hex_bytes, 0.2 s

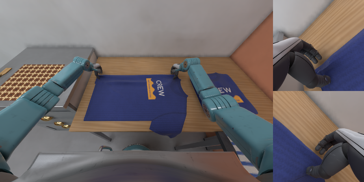R 301 535 533, 0 100 0, 0 0 100, 47, tips 15 15 124, 21 78 125, 4 77 125. L -301 536 536, 0 100 0, 0 0 -100, 47, tips 15 -15 124, 21 -78 125, 4 -77 125. Base. Head 0 55. Camera 1361, 0 82 57, 100 0 0

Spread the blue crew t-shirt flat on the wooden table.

8048137FE80080080085680680C7FB8007F38068008008008017EE7FE8008008008768008008008008008008008117FE800800800800800
